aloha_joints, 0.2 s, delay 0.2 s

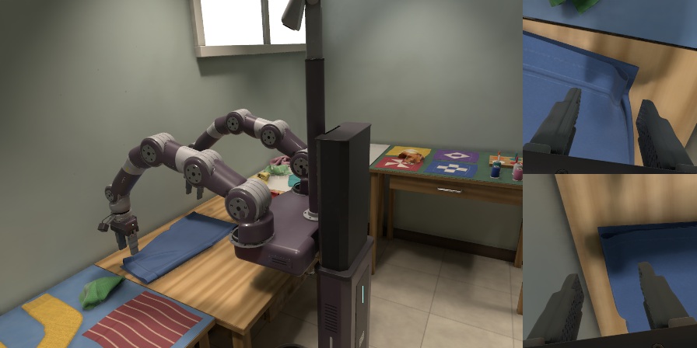R joints -2 53 10 63 0 40 -88, 639 -174 903, 24 0 -97, -97 0 -24, 56. L joints 6 59 2 73 1 44 -97, 581 245 857, 4 0 -100, 100 -1 4, 57. Torso joints 690. Base. Camera -460 898 1485, 53 -79 -32, -84 -54 -7
[0.112, 1.024, 0.037, 1.268, 0.013, 0.767, -1.700, 0.60, -0.027, 0.920, 0.173, 1.101, -0.005, 0.704, -1.537, 0.59, 0.690, 0.000, 0.000, 0.000]

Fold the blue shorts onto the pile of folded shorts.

[0.109, 0.940, 0.024, 1.308, 0.013, 0.824, -1.696, 0.63, -0.027, 0.920, 0.173, 1.100, -0.005, 0.704, -1.537, 0.59, 0.690, 0.000, 0.000, 0.000]
